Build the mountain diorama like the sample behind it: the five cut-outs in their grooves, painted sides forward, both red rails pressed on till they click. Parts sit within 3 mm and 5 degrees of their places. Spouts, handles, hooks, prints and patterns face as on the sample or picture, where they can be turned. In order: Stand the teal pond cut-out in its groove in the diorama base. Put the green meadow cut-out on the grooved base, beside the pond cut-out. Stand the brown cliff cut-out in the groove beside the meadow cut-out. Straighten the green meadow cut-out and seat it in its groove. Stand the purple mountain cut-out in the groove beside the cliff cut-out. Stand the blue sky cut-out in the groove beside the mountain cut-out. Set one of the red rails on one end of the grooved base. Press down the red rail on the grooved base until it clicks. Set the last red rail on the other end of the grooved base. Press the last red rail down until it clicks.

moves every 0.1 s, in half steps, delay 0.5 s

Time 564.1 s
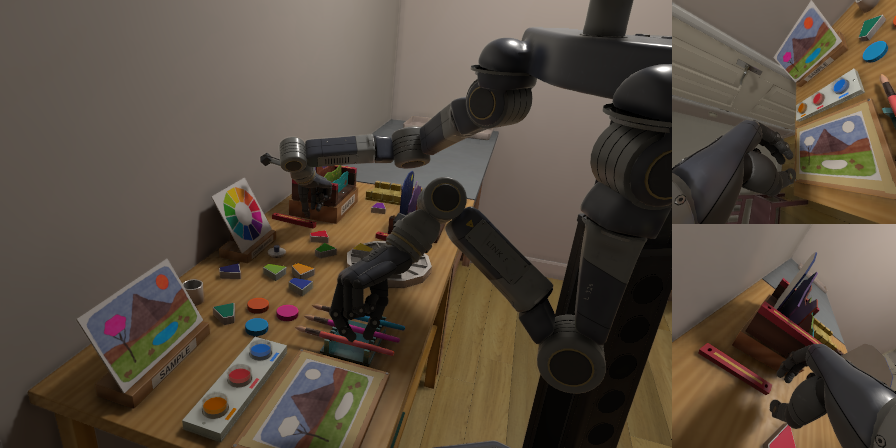C525 R486643587504600508544491589033t515523624i524571625m506571625r490540566l478539559e550589565 L511619411497592462598510516012t515467625i523440626m506439625r490460566l478461560e592622405

R497504488502508500500
R495500487500512502500
R493500487498514502500
R491500485500514500500
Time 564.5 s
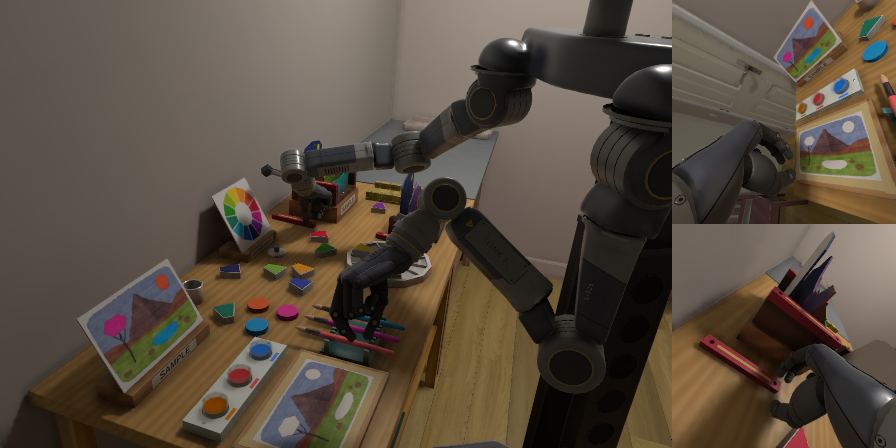C525 R486651588504600508544491589033t515523624i524571625m506571625r490540566l478539559e550591563 L511619411497592462598510516012t515467625i523440626m506439625r490460566l478461560e592622405

R491500485500512500500
R493498487500510500500
R495498489500508500500i499498500
R499498492500506500500
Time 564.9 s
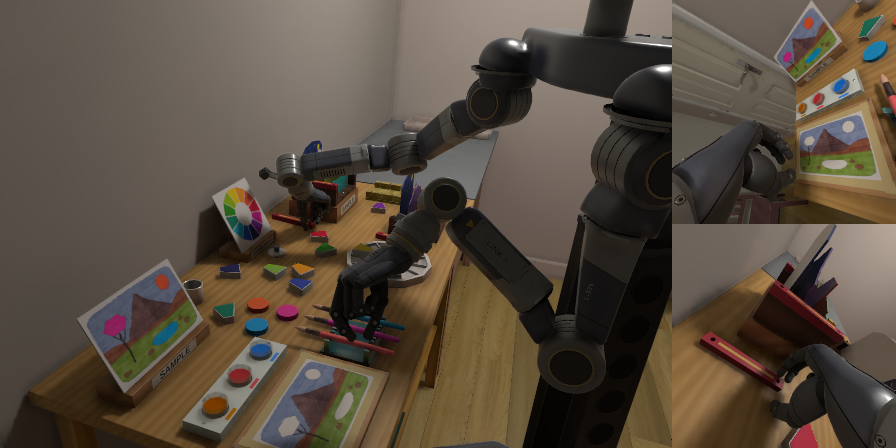C525 R485652586504600508552491585034t515523624i524572625m506571626r490540566l478539559e546591560 L511619411497592462598510516012t515467625i523440626m506439625r490460566l478461560e592622405

hold
Ri499498500
Ri500498501
hold
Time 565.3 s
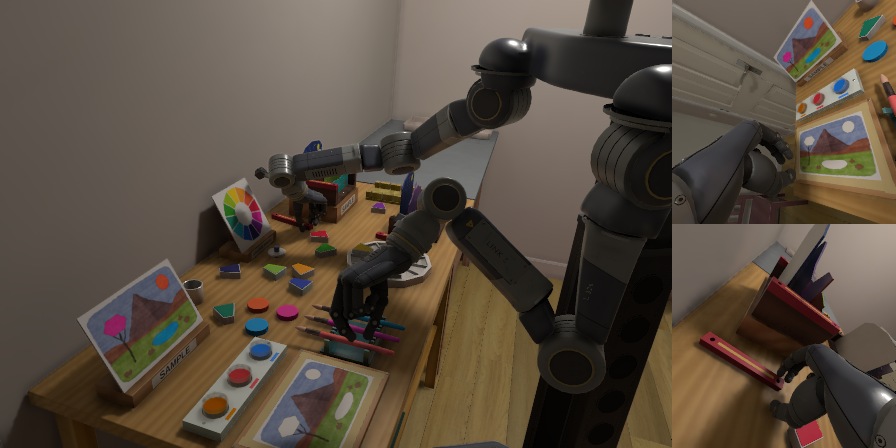C525 R483652584505600508558491581034t515523624i524572625m506571626r490540566l478539559e542590557 L511619411497592461598510516012t515467625i523440626m506439625r490460566l478461560e592622405

R502488500
R502472500i500500499e501488512
R500450502500500502500i500501499e500480520
R497438508498500502500i500502499
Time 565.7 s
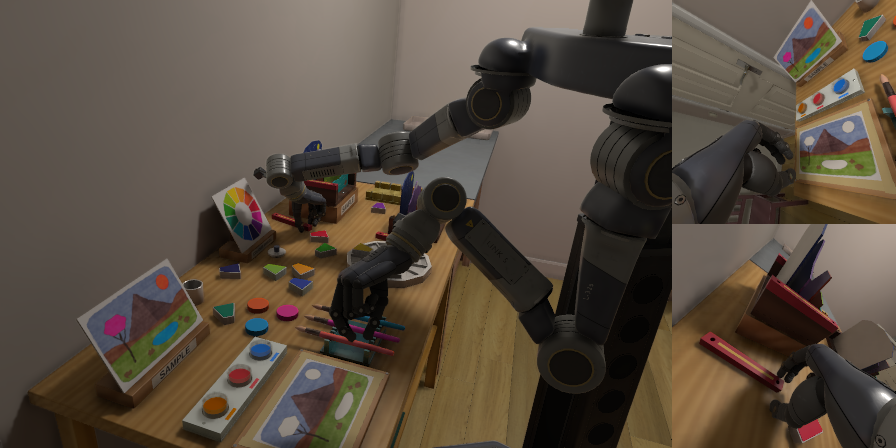C525 R483652583505600507559491580033t515523624i523570625m506571626r490540566l478539559e541590557 L511619411497592461598510516012t515467625i523440626m506439625r490460566l478461560e592622405

R487458525491500505500
R478490540487500509500
R483514530491500507500
R493520509
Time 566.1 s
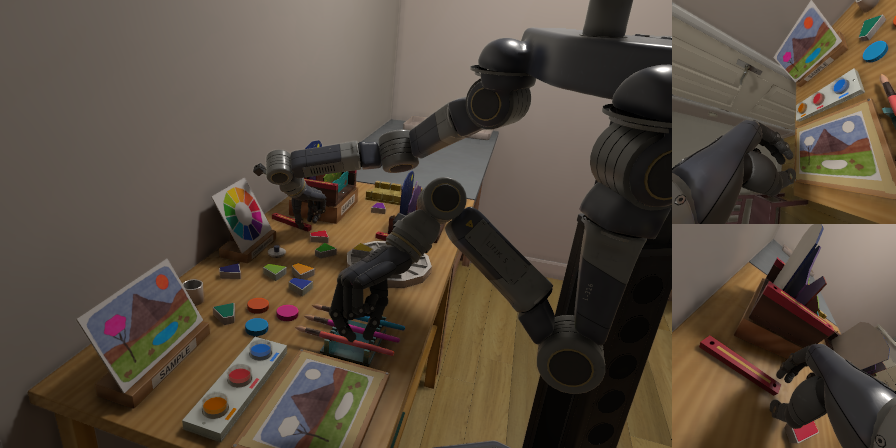C525 R483647584505600507559491580032t515523624i523569625m506571626r490540566l478539559e542588559 L511619411497592461598510516012t515467625i523440626m506439625r490460566l478461560e592623405

R500514498500500500500
R502504496
R504500498
hold
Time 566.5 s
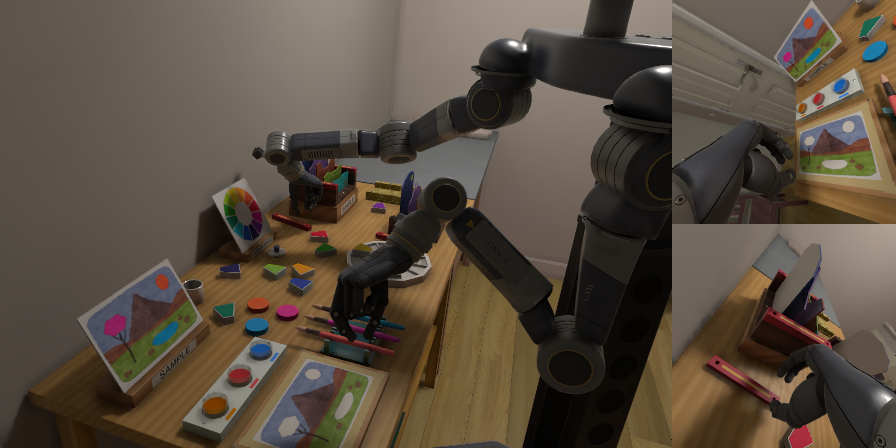C525 R479643590500600500559500581033t515523624i523571625m506571626r490540566l478539559e540584561 L511619411497592461598510516012t515467625i523440626m506439625r490460566l478461560e592622405

hold
hold
hold
R500506498
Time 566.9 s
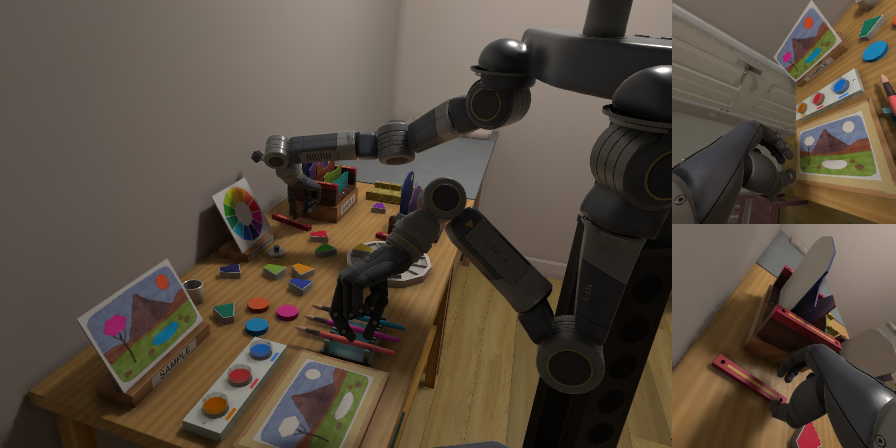C525 R479645590500600500559500581033t515523624i523571625m506571626r490540566l478539559e540585560 L511619411497592462598510516012t515467625i523440626m506439625r490460566l478461560e592623405

R500516498500502502500t500504500i500497500m500496500
R500526498i500496500
R500528498500502500500
R500524498t501503499i500499500m500498499r500500499
R502518498t500501500i500499500m500500499r500501500
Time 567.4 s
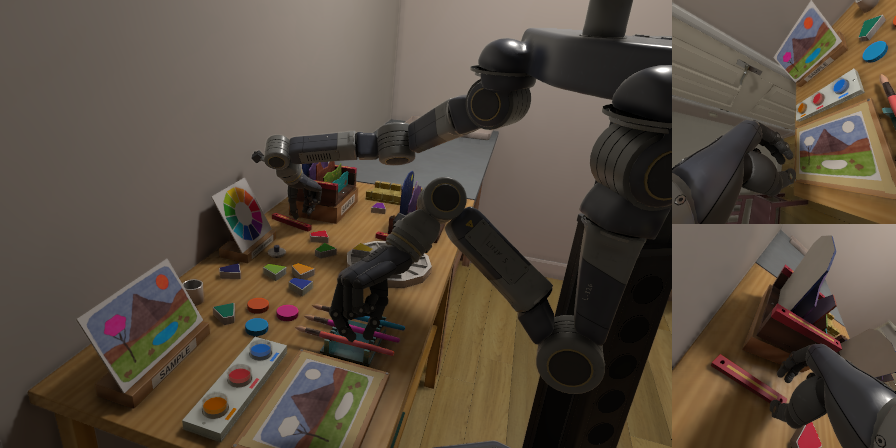C525 R479646590500600500559500581033t515523624i523571625m506571626r490540566l478539559e540585560 L511619411497592462598510516012t515467625i523440626m506439625r490460566l478461560e592623405

Rt501503499m500498499r500500499
R504500498t501507499i500497500m500496499r500500497l501501498
R502498498t500501501i500498501m500498501r499500500l501500500
Rt500501501i500496500m500497501r500500501
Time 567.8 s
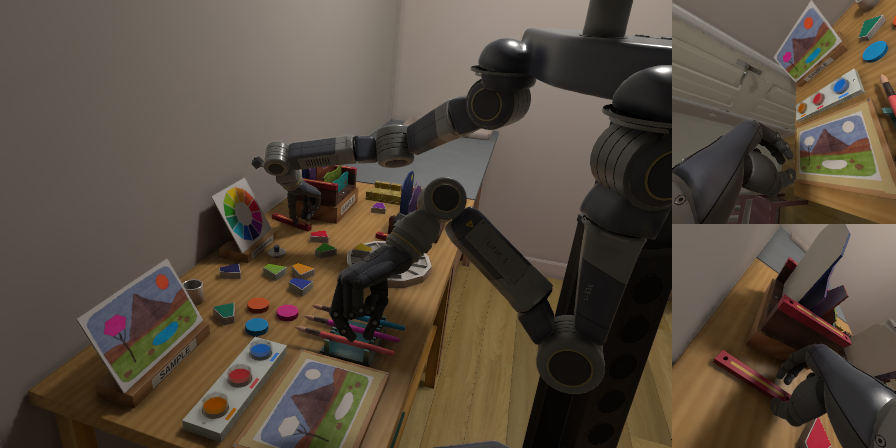C525 R478651590500600500560500580026t515526624i523567625m506567625r490540566l478539559e538586557 L511619411497592461598510516012t515467625i523440626m506439625r490460566l478461560e592623405

Rt499501501i500496500m500497501
Rt500504500i500494500m500495500l500500501
Rt500504500m500495500
Rt500499500m500500499
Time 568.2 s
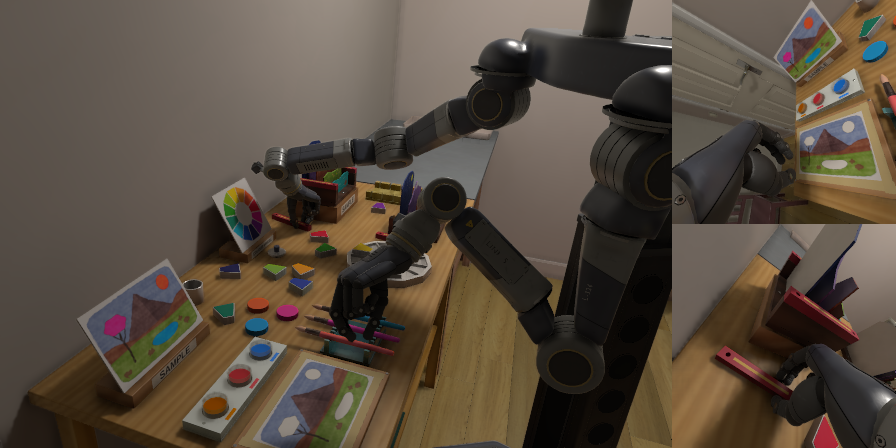C525 R478654590500600500560500580019t516531623i523566625m506564624r490540564l479539558e538587557 L511619411497592462598510516012t515467625i523440626m506439625r490460566l478461560e592623405

Rt500507498i500498499m500497499r500500499l500500499
Rt501513496i499496498m500495497r500500497l500500497
Rt502518494i499494497m500493497l501500497
Rr500500497
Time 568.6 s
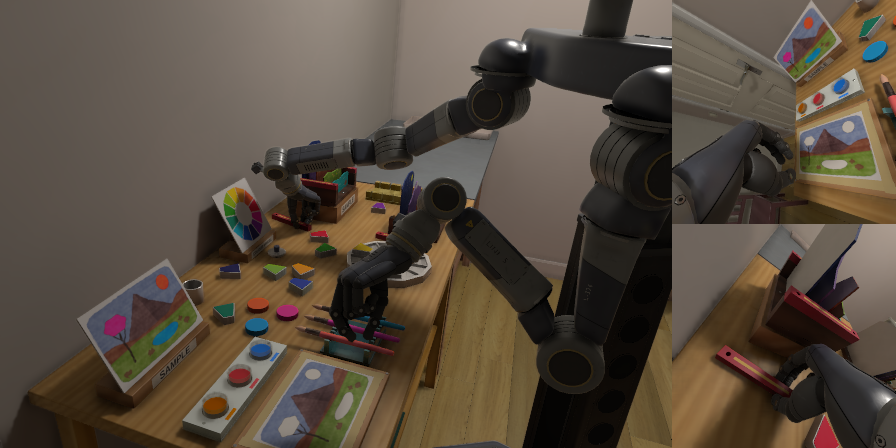C525 R478654590500600500560500580015t515531625i524561626m506561626r490540566l479539559e538587557 L511619411497592462598510516012t515467625i523440626m506439625r490460566l478461560e592623405

Ri499492497m499492497r500500497l501501497
hold
Rr500500497
Rr500500497l500500498
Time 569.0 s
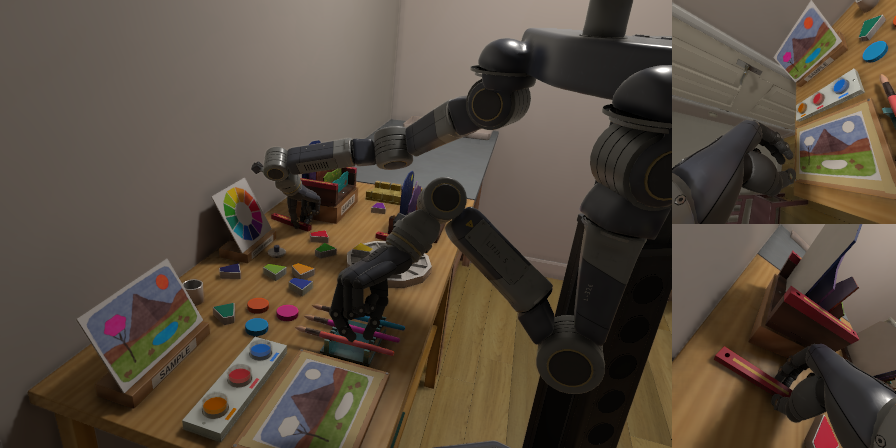C525 R478654590500600500560500580014t515532624i524561625m506561625r490540564l479539558e538587557 L511619411497592461598510516012t515467625i523440626m506439625r490460566l478461560e592623405

Re499506492
Re500518482
Rt501515496r500501498l500501498e498524476
Re499524474
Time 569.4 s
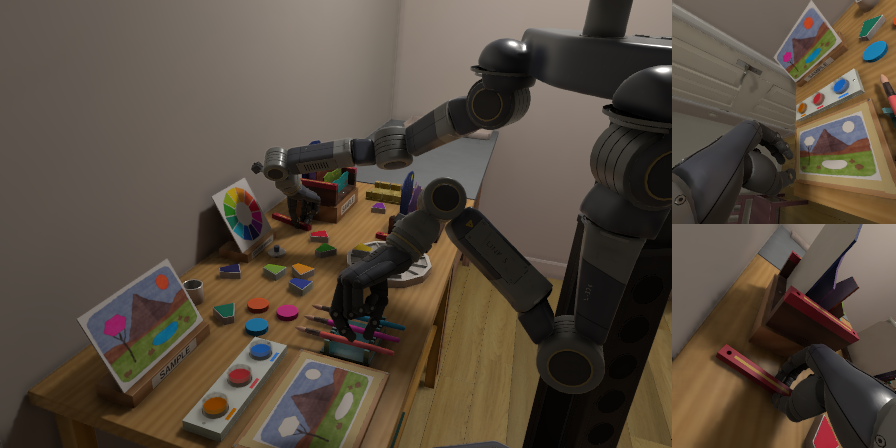C525 R478654590500600500560500580013t516533624i524561625m506561625r490540561l479540555e538587557 L511619411497592462598510516012t515467625i523440626m506439625r490460566l478461560e592623405

Re497522474
Rt501516495r499501499l500501499e495520471
Re493518471
Re493516471
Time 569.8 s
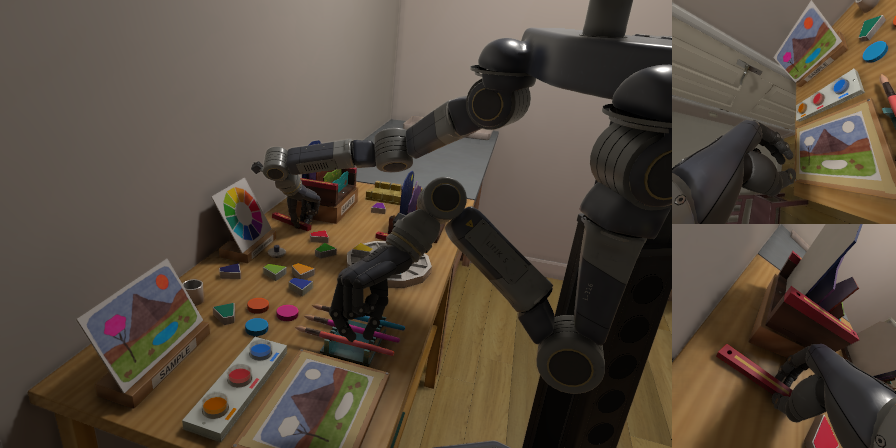C525 R478654590500600500561500580013t516533624i524561625m506561625r491540559l479540553e538590554 L511619411497592461598510516012t515467625i523440626m506439625r490460566l478461560e592622405

Rr500502499e491514469
Re491510469
Re489508469
Re489508469
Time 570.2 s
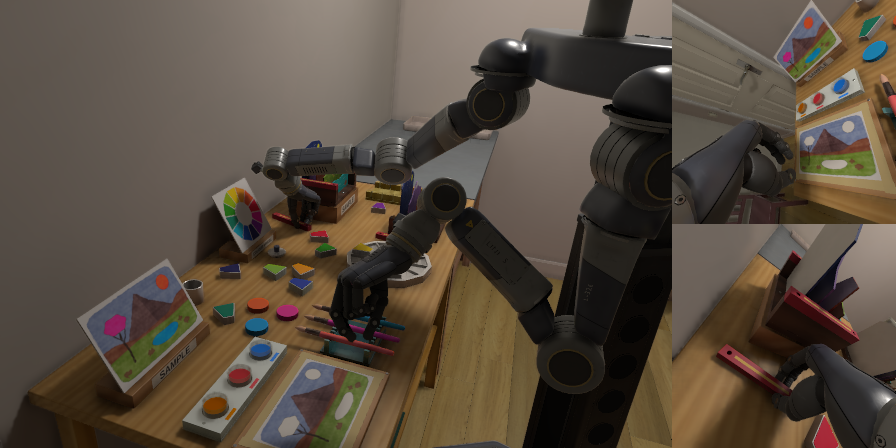C525 R478654590500600500561500580013t515533624i524561625m506560625r490541557l478541551e538595548 L511619411497592461598510516012t515467625i523440626m506439625r490460566l478461560e592622405

Re487506471
Re487504471
Re485500470
Re485498470
